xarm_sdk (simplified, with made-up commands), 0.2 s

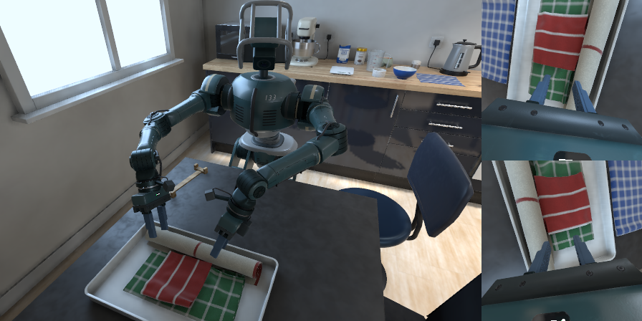R 673 -105 111, 33 30 -89, 94 1 35, 44. L 668 90 113, 34 -31 -89, -94 -1 -35, 44. Base. Camera 1099 323 705, -78 -31 -54, -37 93 0
right.set_servo_cartesian([672.7, -104.6, 111.4, 158.8, -16.4, 96.6])
right.set_gripper_position(343)
left.set_servo_cartesian([667.6, 90.3, 113.2, -158.5, -17.0, -96.1])
left.set_gripper_position(340)
base.move(0.0, 0.0, 0.0)

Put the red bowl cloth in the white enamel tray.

right.set_servo_cartesian([670.8, -106.9, 116.4, 158.9, -16.5, 96.6])
left.set_servo_cartesian([665.2, 93.6, 118.2, -158.7, -16.9, -96.0])
base.move(-0.1, 0.0, 0.0)
